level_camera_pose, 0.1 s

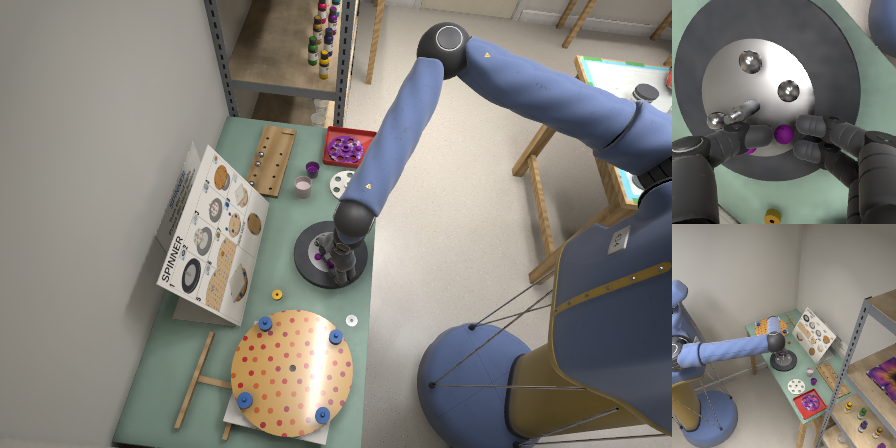R 53 1082 514, -11 98 16, 56 20 -81, 22, tips 0 -23 159, 15 21 161, -15 21 160. Base. Camera 1114, 5 85 52, 100 -6 0
R513771378489598516556520419022t500500500i500500500m500500500 B500500500

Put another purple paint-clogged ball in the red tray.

R513770379489598516556520419012t500505500i500495500m500495500
